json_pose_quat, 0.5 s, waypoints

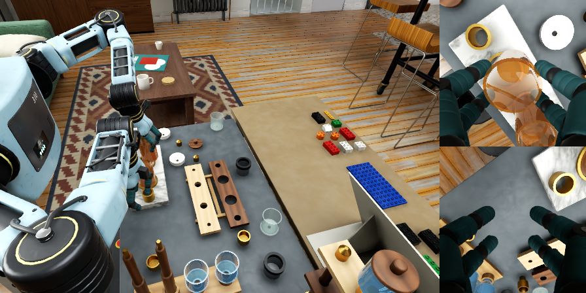R 313 -120 150, 0 0 -100, 50 87 0, 35, tips 19 -26 131, 19 25 131, -19 26 131, -19 -25 131. L 347 131 122, 12 17 -98, 85 -53 1, 43, tips 19 30 130, 19 -29 131, -19 -28 131, -19 29 131. Base. Camera 408 -603 731, 20 72 -67, 97 -25 2
{"right": {"position": [0.313, -0.120, 0.150], "rotation": [0.001, 0.257, 0.966, 0.001], "gripper": 0.035, "thumb": [0.019, -0.026, 0.131], "index": [0.019, 0.025, 0.131], "middle": [-0.019, 0.026, 0.131], "ring": [-0.019, -0.025, 0.131]}, "left": {"position": [0.347, 0.131, 0.122], "rotation": [0.048, -0.869, -0.483, -0.095], "gripper": 0.043, "thumb": [0.019, 0.030, 0.130], "index": [0.019, -0.029, 0.131], "middle": [-0.019, -0.028, 0.131], "ring": [-0.019, 0.029, 0.131]}, "base": [0.000, 0.000, 0.000]}

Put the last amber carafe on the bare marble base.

{"right": {"thumb": [0.019, -0.025, 0.131], "index": [0.019, 0.026, 0.131], "ring": [-0.019, -0.026, 0.131]}, "left": {"position": [0.329, 0.129, 0.114], "rotation": [0.053, -0.861, -0.498, -0.089], "gripper": 0.027, "thumb": [0.019, 0.020, 0.128], "index": [0.019, -0.013, 0.127], "middle": [-0.019, -0.013, 0.127], "ring": [-0.019, 0.013, 0.126]}}
